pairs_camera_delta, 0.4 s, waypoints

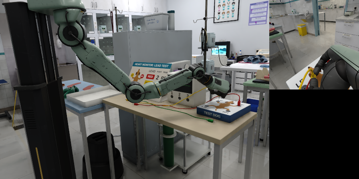R 507 29 1165, 28 59 76, 93 4 -37, 1, tips 22 41 129, 25 68 131, 8 54 74, -14 52 66. Base. Camera 436, -6 -97 -24

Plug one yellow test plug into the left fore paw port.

position x=+5 y=+3 z=+22 rotation rx=-0.3 ry=+0.2 rz=-0.6 grip=-1 thumb thumb_x=+2 thumb_y=+10 thumb_z=-4 index index_x=+2 index_y=-10 index_z=-6 middle middle_x=+0 middle_y=+0 middle_z=+1 ring ring_x=+0 ring_y=+0 ring_z=+1 | base forward=+0 left=+0 turn_left=+0.0
